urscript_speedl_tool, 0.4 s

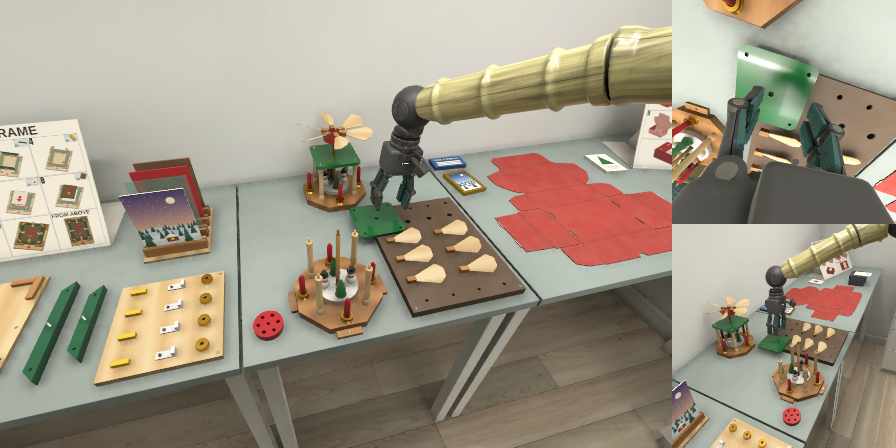R 134 490 657, -10 99 -2, 97 11 23, 60. Camera 574, 0 66 75, 100 0 0

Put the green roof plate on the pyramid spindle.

speedl(in_tool([0.000, 0.014, 0.091, 0.06, 0.00, 0.00]), a=5)
rq_move(118)
